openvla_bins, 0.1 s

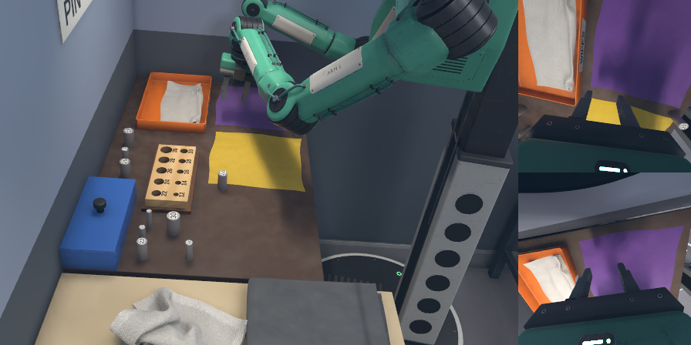R -49 -331 1783, -17 79 59, 99 14 10, 50. L -74 -223 1639, -21 78 59, 98 17 13, 47. Base. Camera 899, 8 -80 -60

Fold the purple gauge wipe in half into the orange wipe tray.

133 131 131 128 130 127 115 136 130 130 128 130 125 109 128 128 128
